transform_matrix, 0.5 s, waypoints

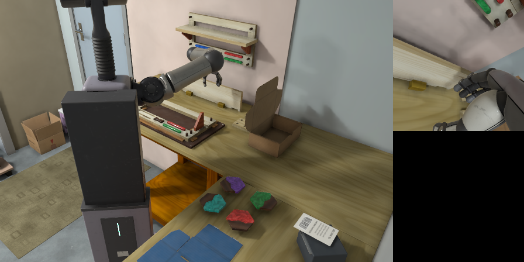R 479 -451 1046, 1 -2 -100, 14 -99 2, 53, tips 13 6 104, 18 72 105, 3 72 105, -11 73 102. Base. Camera -1078 -229 1728, 85 -8 -53, -9 -100 1
matrix: 0.990 0.142 0.007 0.479 0.142 -0.990 -0.015 -0.451 0.005 0.016 -1.000 1.046; gripper: 0.053; thumb: 0.013 0.006 0.104; index: 0.018 0.072 0.105; middle: 0.003 0.072 0.105; ring: -0.011 0.073 0.102
base: 0.000 0.000 0.000

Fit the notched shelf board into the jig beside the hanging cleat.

matrix: 0.718 0.696 0.000 0.624 0.696 -0.718 0.003 -0.446 0.002 -0.002 -1.000 1.036; index: 0.018 0.072 0.106; middle: 0.003 0.072 0.106
